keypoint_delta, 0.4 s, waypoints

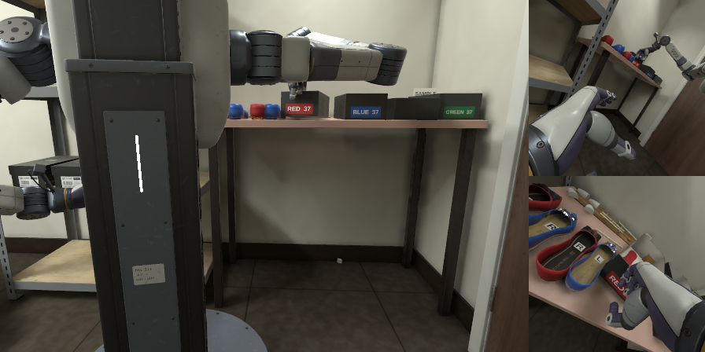R 105 -36 1177, 1 100 6, 6 -6 100, 19, tips 17 23 107, 17 70 107, 6 43 74, -10 40 66, -22 39 60. L -375 227 798, 96 24 -12, -20 34 -92, 96, tips 15 12 123, 21 -106 124, 4 -106 125, -13 -107 122, -28 -104 102. Base. Camera 854, 0 21 98, 100 0 0

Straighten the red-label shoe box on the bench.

R505510518498498481500503492t500500499i499512500m500500500r500500500l500500499 L501501504499500499499501500 B512497517
